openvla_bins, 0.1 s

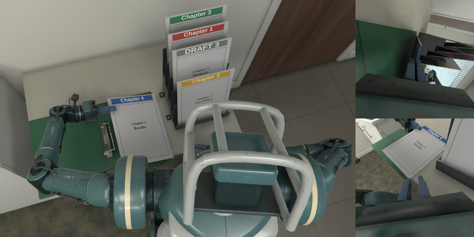R 57 121 1198, -84 -8 53, 31 -87 37, 20. L -262 -38 1268, 90 -13 42, 33 -43 -84, 3. Base. Camera 1235, 5 -37 -93

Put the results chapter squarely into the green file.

128 128 128 128 128 128 46 128 129 128 128 127 128 93 128 128 128
